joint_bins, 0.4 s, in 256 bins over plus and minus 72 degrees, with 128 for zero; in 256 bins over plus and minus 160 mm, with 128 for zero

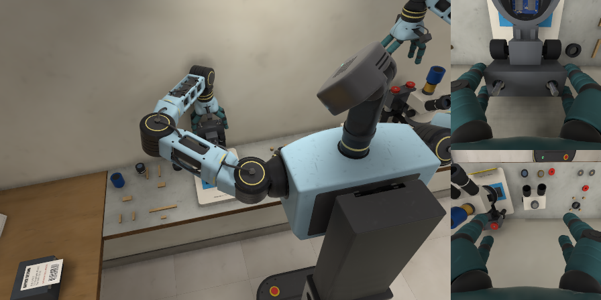R joints 147 62 -110 101 123 -115 -48, 381 -304 1290, 0 0 -100, 0 100 0, 101, tips 18 -59 131, 19 59 131, -19 59 131, -19 -59 131. L joints 107 55 -108 92 100 -86 -55, 512 292 1046, -1 0 -100, 0 100 0, 104, tips 19 59 131, 19 -61 131, -19 -61 131, -19 60 132. Torso joints 756. Base. Camera -395 339 1875, 68 -7 -73, -19 -98 -8

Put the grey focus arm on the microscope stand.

128 128 128 128 128 128 128 232 128 128 128 128 128 128 128 128 128 128 128 128 128 128 128 128 128 128 128 255 128 134 128 128 124 128 128 124 128 128 132 128 128 128 128 128
